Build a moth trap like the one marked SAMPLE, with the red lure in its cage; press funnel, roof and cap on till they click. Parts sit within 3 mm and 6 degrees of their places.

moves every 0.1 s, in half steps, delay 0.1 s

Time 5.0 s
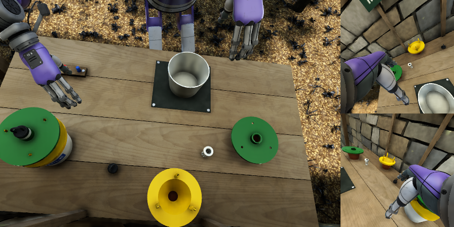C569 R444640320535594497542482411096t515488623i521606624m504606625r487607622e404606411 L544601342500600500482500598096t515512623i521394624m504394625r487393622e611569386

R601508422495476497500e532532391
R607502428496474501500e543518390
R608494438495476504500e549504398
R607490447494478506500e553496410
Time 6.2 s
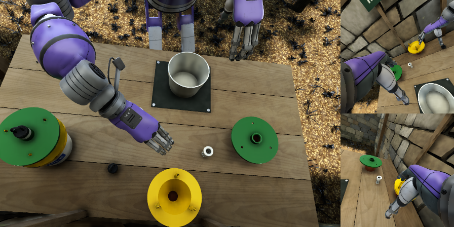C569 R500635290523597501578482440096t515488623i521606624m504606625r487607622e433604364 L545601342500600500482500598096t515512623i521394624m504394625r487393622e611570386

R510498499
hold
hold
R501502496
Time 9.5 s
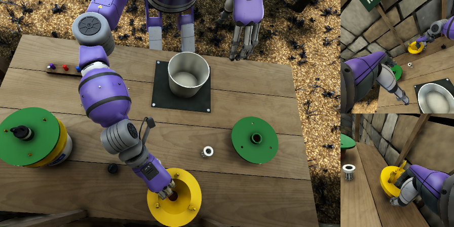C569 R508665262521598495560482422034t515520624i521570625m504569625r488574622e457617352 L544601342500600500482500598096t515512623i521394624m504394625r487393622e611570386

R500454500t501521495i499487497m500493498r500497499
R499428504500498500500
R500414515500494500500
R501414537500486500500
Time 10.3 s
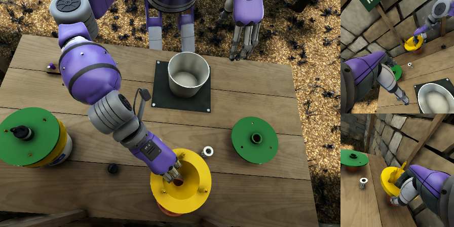C569 R509641274522598498571483432033t516521624i520570626m504569625r488573621e446606356 L544601342500600500482500598096t515512623i521394624m504394625r487393622e611570386

R506496597502462499500
R506502597502462499500
R506502597501462497500
R508502596502462499500
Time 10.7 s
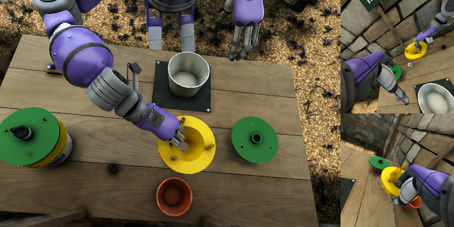C569 R510639298521598504589483457033t516521624i520570626m504569625r488573621e434607363 L544601342500600500482500598096t515512623i521394624m504394625r487393622e611569386

R506500599502460499500
R508500596502462499500
R507502594502462499500
R508500598502460499500
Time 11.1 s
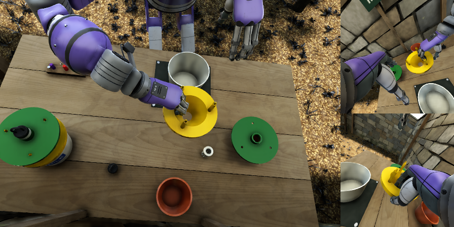C569 R512639316519598510596483480032t516521624i520570626m504569625r488573621e429608367 L544601342500600500482500598096t515512623i521394624m504394625r487393622e611569386

R508500596502462499500
R506500599502462499500e487498512
R507506594502462499500e485498513
R506526586502466499500
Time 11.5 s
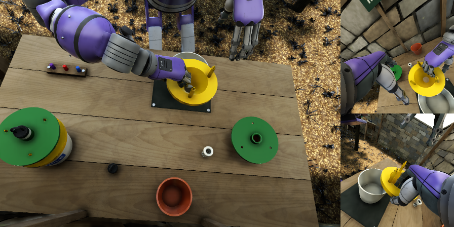C569 R513639340515598515598483511032t516521624i520570626m504569625r488573621e425608371 L544600342500600500482500598096t515512623i521394624m504394625r487393622e611569386

R505548574502470499500
R504556547502482499500
R503554522502492499500t500520495r500499500
R500530506
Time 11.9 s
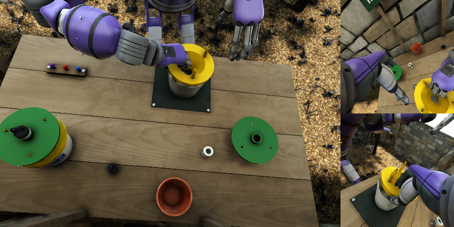C569 R514648353512598518594483528032t516521624i520570626m504569625r488573621e424612372 L544601342500600500482500598096t515512623i521394624m504394625r487393622e611569386

hold
R500500500
hold
R501502497499500498500
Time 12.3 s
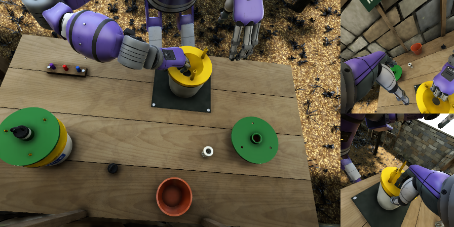C569 R514652354512597519594483529032t515521624i520570626m504569625r488573621e424613372 L544601342500600500482500598096t515512623i521394624m504394625r487393622e611569386

R501512497498500494500
R502520499499500492500
R500522500
R500518500
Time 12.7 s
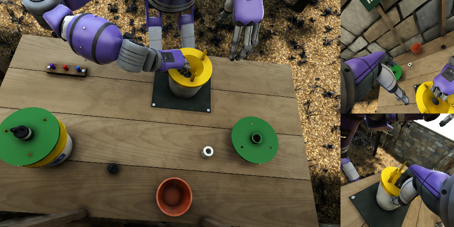C569 R515655354516597518593479529032t515521624i520570626m504569625r488573621e423615373 L544601342500600500482500598096t515512623i521394624m504394625r487393622e611569386

R500514500
R500508500
R500504500
R500502500
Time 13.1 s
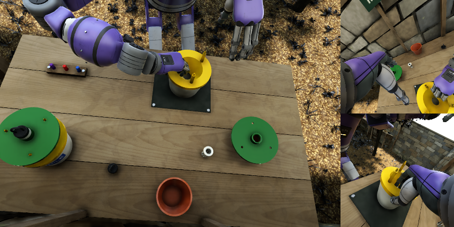C569 R515657354516597518593479529032t515521624i520569626m504569625r488573621e423616373 L544601342500600500482500598096t515512623i521394624m504394625r487393622e611569386

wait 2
R500502500t500515497i501490497m500495498
Rt500505499i500497499m500498499r500499500
Rt500499500i500501500m500501500r500501500
Rt500499500i499501500m500501500r500502500
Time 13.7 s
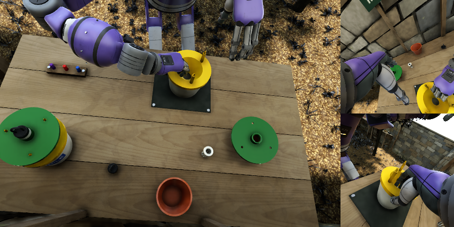C569 R515658354516597518593479529034t515521624i521570625m504569625r488573621e423616373 L544601342500600500482500598096t515512623i521394624m504394625r487393622e611569386

Rt500499500i500502500m500502500r500503500
R500498500t500498500i500502500m500503500r500503500
R500480500t500495500i500507500m500507500r500506500
R503462501498502501500t500494500m500507500r500504500
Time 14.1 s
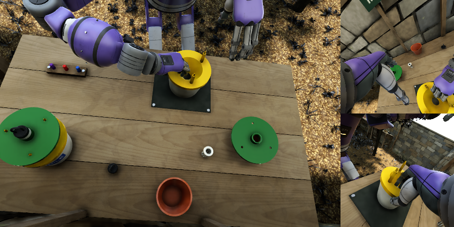C569 R515658354516597518593479529038t515519624i520572626m504571625r488576621e423616373 L544601342500600500482500598096t515512623i521394624m504394625r487393622e611569386

R514468506494506502500t500497500i501505500r500502500
R528482510493510504500
R535492512491514505500t500501500
R539498511491514505500
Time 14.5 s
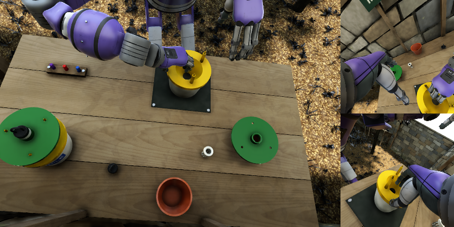C569 R519651355514598513595483524049t515514624i521578626m504578625r488579621e424613372 L544601342500600500482500598096t515512623i521394624m504394625r487393622e611569386

R539502511490512503500
R538506513490512503500
R533512511491514505500
R523518507491512505500
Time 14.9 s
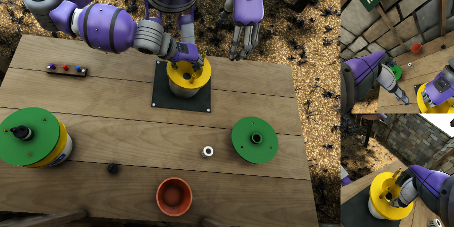C569 R526652357512599506598487517048t515515624i521578626m504578625r488579621e427612369 L544601342500600500482500598096t515512623i521394624m504394625r487393622e611569386

R514524504494508502500e506494494
R505530503e502504499
R500532500500500500500e500508500
R498530501499500503500e502512499
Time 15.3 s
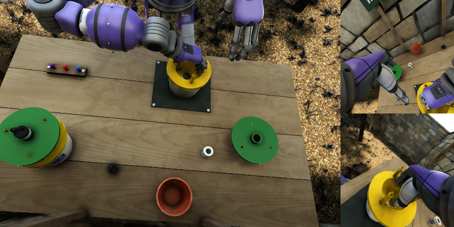C569 R530657357510599501599490511048t515515624i521578626m504578625r488579621e429611367 L544601342500600500482500598096t515512623i521394624m504394625r487393622e611569386

R498530501499500504500e503510497
R500532500t501495501e507510496
R499536498502498506500t501493501m500504501r499504501
R497538499502500508500t501491501
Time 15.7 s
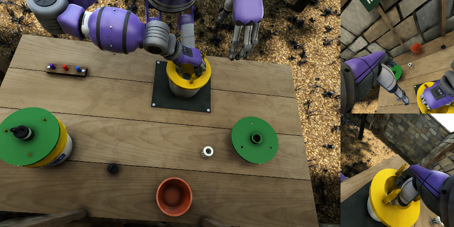C569 R530660358510599500599490512040t514521624i521578626m504574624r488575620e429612367 L544601343500600500482500598096t515512623i521394624m504394625r487393622e611570386

R497540499t501490501m500506502r498506502
Rt501488501m500507502r498507502
Rt502487501m500508502
Rt502486500m500509501r498508502
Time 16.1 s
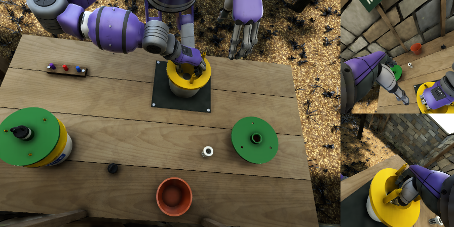C569 R530661358511599498599489512039t514522624i521578625m504574625r488575620e429613367 L544600343500600500482500598096t515512623i521394624m504394625r487393622e611569386

Rt502484500r497509503
Rt502483500m500510502
Rt502482500i500502500m500511502r497510503
Rt503480500m500512502r497512503
Rt503479500r496513502
Rt503478500m500513502
Rt503477500m500514502r496514502
Rt504475499i500503500r496515502
Rt504474499m501515501r495516502
Rt504473498m501516501r495517502
Rt504471498m501517501r495518502 Lt500499500i500501500m500501500r500501500
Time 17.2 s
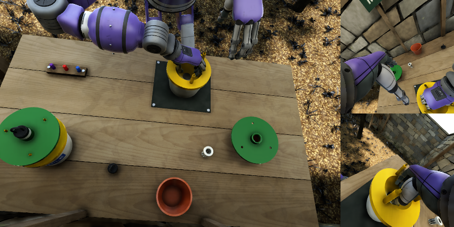C569 R530661358511599498599489512038t515522624i521577625m504574625r488574621e429613367 L544600343500600500482500598096t515512623i521394624m504394625r487393622e611569386

R497508497507498508500t504469497i500504500m501518501r494519501 L515516481t500494501i500506501m500507500r500507500
R497468497508498504500t502480500i500501500m500510501r497512501 L533536458t500489501i500511501m500512500r500512500
R499424496506500500500t501495500i500494500m500501500r500505500 L549554442500498500500t500485501i500514501m500512500r500512500
R497396499t500515498i500489499m500490498r501500499 L554560439t500487500i500512500m500512500r500512500
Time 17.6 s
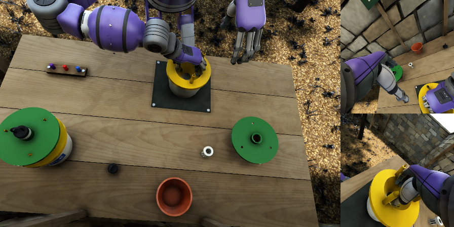C569 R530656357511599500599489512060t517507624i521579625m504585626r485583622e429610367 L549605337500600500482500598086t515504624i521403625m504402625r488402622e615575385

R495394497503502501500t500525497i500489498m500489498r502495499 L558564438500498500500t500488500i500511500m500512500r500512500
R489406491501504502500t499494500i500505500m499500500r501499500 L559564435t500494500i500509500m500511500r500511500e530540503
R473424475501514504500t499491501m500504501r500499500 L558566431t500494500i500505500m500505500r500505500
R454444460502524506500i500508501m500504501r500499500 L557562434498498501500t500498500i500501500m499500500r500503500
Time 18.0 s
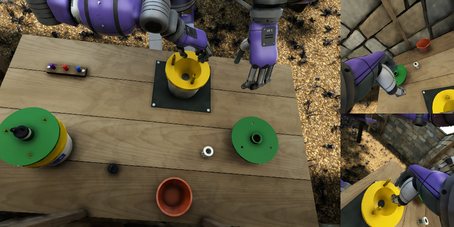C569 R528636357510599500599490510031t516526623i521570624m504574624r488580621e429603367 L560617325500600501481499598061t515491624i521415625m504415625r488415622e620582385

R441462452502530506500i500503500 L558564433t500486499i500506500m500502500
R439478448501532504500e467486536 L557562436t500498500i500501500m500502500
R438486444502534506500e470490532 L558566433499498498500t500491499i500506499m500504499
R439488448502532506500 L555564436t500505500i500498500m500501500
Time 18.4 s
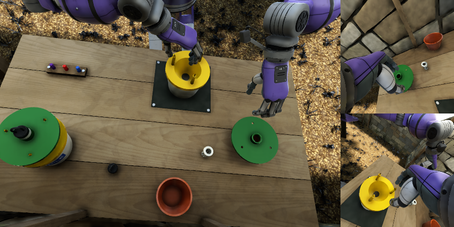C569 R515627345507600500599493485048t515515624i521578625m504578625r487579622e421599375 L574633308500600501480499598049t515483624i521420626m504418625r488418622e624594384

R439488446502532506500 L554566439498498501500
R438488444500534506500e479474532 L554566439
R442492449500532506500e483442539 L537562457498498501500
R442494451500532506500e487436540 L520558477
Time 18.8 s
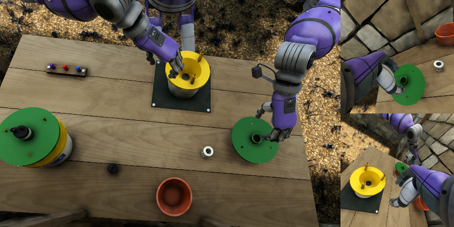C569 R503625335503600500594497465048t515515624i521579625m504578625r487579622e418597380 L584645297500600501479499598053t515487624i521419626m504419625r488418622e623600382

R454510462499524504500e493456530 L506538492
R474530479499512503500e495482516 L501514497
R489530491501506502500e496496508
R497516499500502500500e499500503
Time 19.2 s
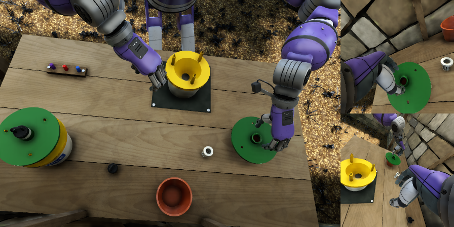C569 R493627327500600500586500449048t515515624i521579625m504578625r487579622e416588386 L587654293500600500478500598053t515487624i521419626m504419625r488418622e623604381

hold
hold
L497518499t500498500i500501500m500501500r500501500
L497536499t500495500i500505500m500505500r500505500e497508497
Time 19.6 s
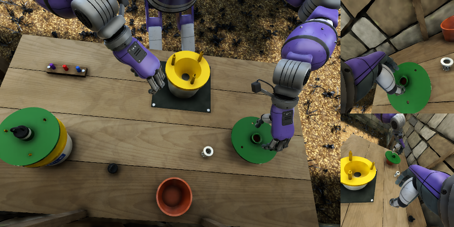C569 R493629327500600500586500448048t515515624i521579625m504578625r487579622e416588387 L586654293500600500478500598053t515487624i521419626m504419625r488418622e623604381

L497542499
L500532500t500496500i500505500m500505500r500505500
L501522502t500496500i500505500m500505500r500505500
L500510500i500506500m500505500r500505500
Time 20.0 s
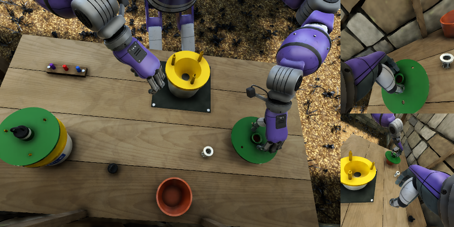C569 R493629327500600500586500448048t515515624i521579625m504578625r487579622e416588387 L586661293500600500478500598044t515483624i521423626m504424625r488422622e622607381

L500506500t500497500i500506500m500505500r500505500
Lt500497500i500506500m500505500r500505500
Lt500497500i500506500m500505500r500505500
Lt500496500i500506500m500505500r500505500
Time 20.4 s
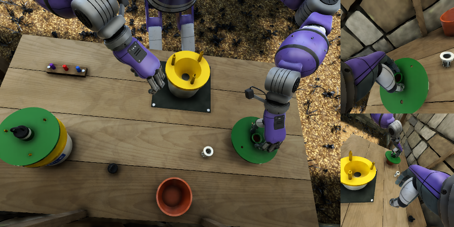C569 R493629327500600500586500448048t515515624i521579625m504578625r487579622e416588387 L586663293500600500478500598033t515479624i521431626m504430625r488429622e622608381

Lt500501500i500501500m500505500r500505500
L500496500t500496499i500504499m500501499r500507500
L500484500t501485497i500509497m500503498
L500466500t502476494i499513496m500504498
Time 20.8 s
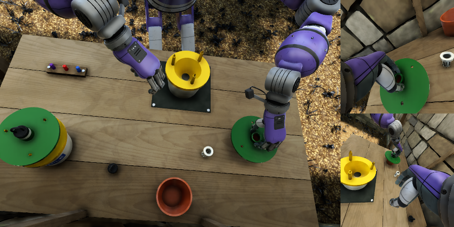C569 R493629327500600500586500448048t515515624i521579625m504578625r487579622e416588387 L586663293500600500478500598031t515480624i521433626m504433626r488435622e622608381

L495442504500502500500t501482496i499510497
L491420511500504500500t501481495i499512496m501506498r500501500
L476412524500510500500t501479494i500514496m501507498e507456510
L462416539500516500500t502477493i500515495m501508497e511456513
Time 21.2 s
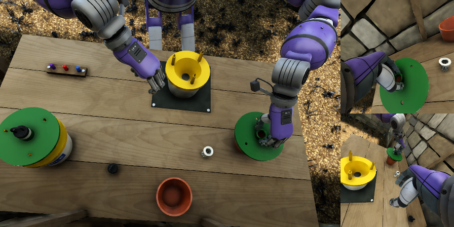C569 R493629327500600500586500448048t515515624i521579625m504578625r487579622e416588387 L585651294500600500479500598028t515476624i521434625m503433625r488439622e623603381

L448432554500522500500t502476493i499516495e511464515
L439452566502524499500e514472519
L433470572502528499500
L429478575500528500500
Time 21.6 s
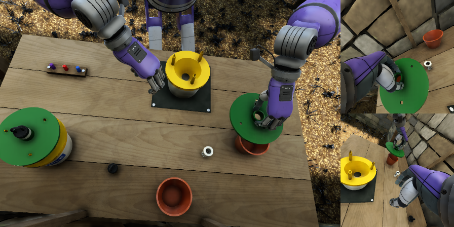C569 R493629327500600500586500448048t515515624i521579625m504578625r487579622e416588387 L575636306500600500494500600028t515476624i521434625m504433625r488439622e626595385

L429484575502528499500
L429484575503530501500
L427482576501530502500e502484506
L429482575500530500500
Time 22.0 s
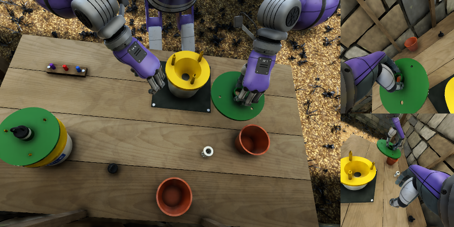C569 R493629327500600500586500448048t515515624i521579625m504578625r487579622e416588387 L560632322500600500516500599028t515476624i521434625m504433625r488439622e627593387

L427484576502530499500
L427484576503530501500
L429482575503530501500e480480490
L431488574500528500500e475478487
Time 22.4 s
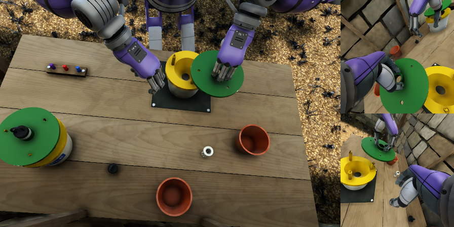C569 R493629327500600500586500448048t515515624i521579625m504578625r487579622e416588387 L543628341500600500540500592028t515476624i521434625m504433625r488439622e624588385

L435508571500526500500e473492481
L445534557503522501500e476510478
L465548536503516501500e486518483
L486548515
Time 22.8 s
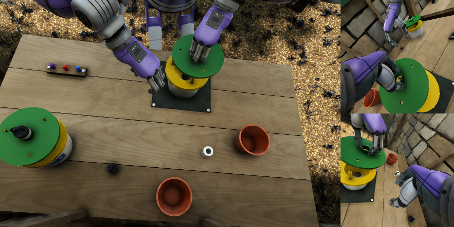C569 R493629327500600500586500448048t515515624i521579625m504578625r487579622e416588387 L530631355500600500556500583028t515476624i521434625m504433625r488439622e619589382

R500500500 L495532506
hold
hold
hold
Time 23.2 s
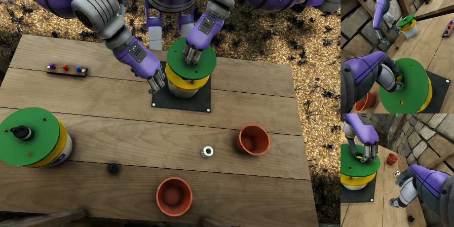C569 R493629327500600500586500448048t515515624i521579625m504578625r487579622e416588387 L529637356500600500557500582028t515476624i521434625m504433625r488439622e619591381

L499506498501502502500
L497514499
L497518499
L500516500
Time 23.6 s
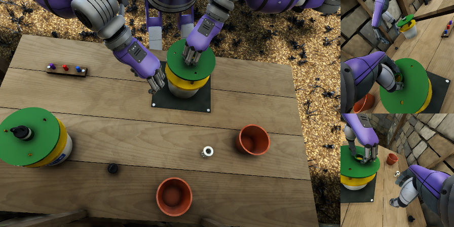C569 R493629327500600500586500448048t515515624i521579625m504578625r487579622e416588387 L528639356499600500558500582028t515476624i521434625m504433625r488439622e619593380

L500516500
L500518500
L500520500502500499500
L500522500503500497500
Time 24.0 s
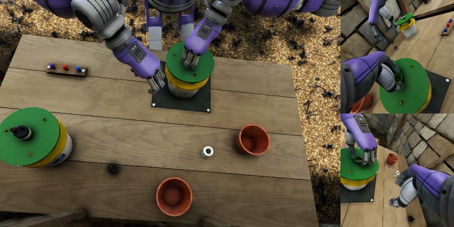C569 R493629327500600500586500448048t515515624i521579625m504578625r487579622e416588387 L528642356499600500558500581027t515476624i521434625m504433625r488439622e619595380

L499530498
L502536499505500496500
L502536499
hold
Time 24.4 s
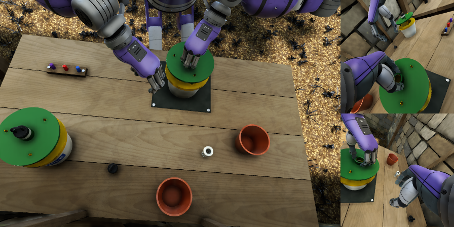C569 R493628328500600500586500448048t515515624i521579625m504578625r487579622e416588387 L528642356500600501558499582028t515478624i521436625m504434624r488439622e619595380

hold
L503516501499500498500t502480495i500510497m500504499
L503500503498500501500t500493499i500503499m500501500
L503498501t500501500i499500500m500499500r500499500
R500498500 Lt500502500i499499500r500498500
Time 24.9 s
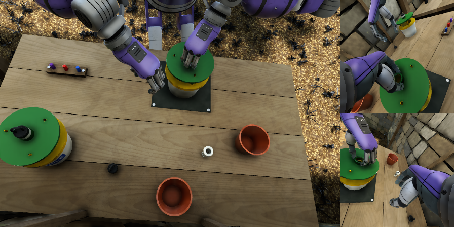C569 R493629327500600500586500448048t515515624i521579625m504578625r487579622e416588387 L528642356499600501558500582029t515478624i521435625m504433625r488439622e619595380

L500498500t500502500i500499500m500499500r500497500
L500496500t500502500i500498500m500498500r500497500
L500476500t500505500i500493500m500493500r500493500
L501456496t500510500i500485500m500486500r500484500e498468507
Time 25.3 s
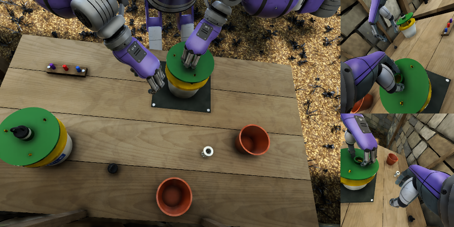C569 R493629327500600500586500448048t515515624i521579625m504578625r487579622e416588387 L528642356499600501558500582033t515480624i521433625m504432625r488437622e619595380

L507448475498496501500t500507500m500488500r500483500
L514456451500492500500i500492500m500493500
L521482426500486500500
L524508411500484500500
